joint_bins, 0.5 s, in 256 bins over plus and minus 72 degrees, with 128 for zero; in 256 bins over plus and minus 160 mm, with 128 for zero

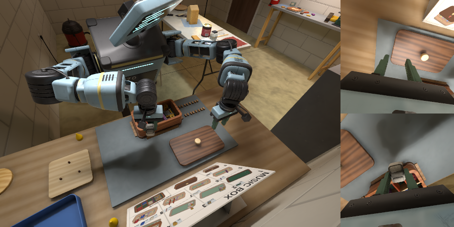R joints 144 21 -104 96 -68 84 93, 494 -66 119, -1 -1 -100, -37 -93 1, 37. L joints 138 31 -102 73 105 -92 40, 612 225 120, 0 1 -100, 0 -100 -1, 45. Torso joints 360. Base. Camera 880 -180 681, -57 31 -76, 45 89 3

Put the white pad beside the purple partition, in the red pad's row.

128 114 134 135 130 126 117 74 128 128 128 128 128 128 128 105 129 128 128 128
